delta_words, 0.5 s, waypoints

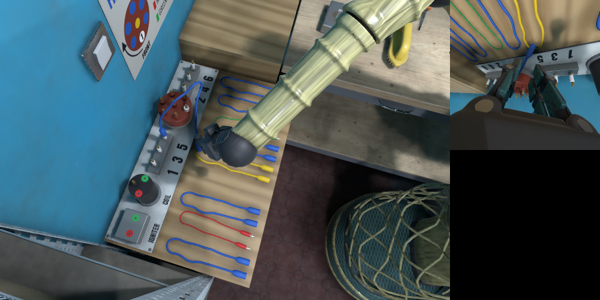R -38 817 347, -33 84 44, -80 0 -60, 26. Camera 953, 2 93 36, 100 -2 0

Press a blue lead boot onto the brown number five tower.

R left 16 down 61 near 20 tipnear 17 cw 23 tipright 9 open 22
